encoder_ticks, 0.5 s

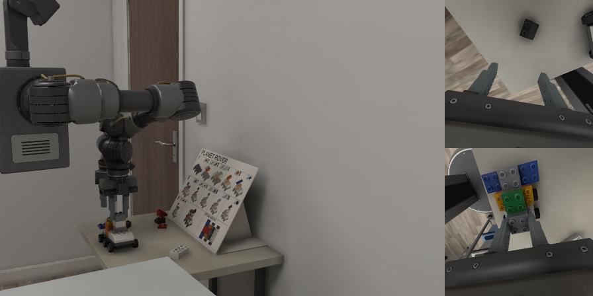R joints 91 0 -115 128 -69 -14 -52, 314 -62 107, 0 0 -100, 100 -6 0, 31. L joints 90 20 -118 127 -67 -16 -35, 367 160 92, 0 0 -100, -74 -67 0, 71. Torso joints 799. Base. Camera -253 -1456 571, 56 81 -16, 82 -57 1
3083,2052,737,3508,1263,1883,1461,31,3070,2277,711,3492,1283,1861,1655,71,799,0,0,2048

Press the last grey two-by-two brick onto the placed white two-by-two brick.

3083,2050,737,3511,1262,1881,1466,41,3071,2277,711,3494,1282,1861,1657,71,798,0,0,2048
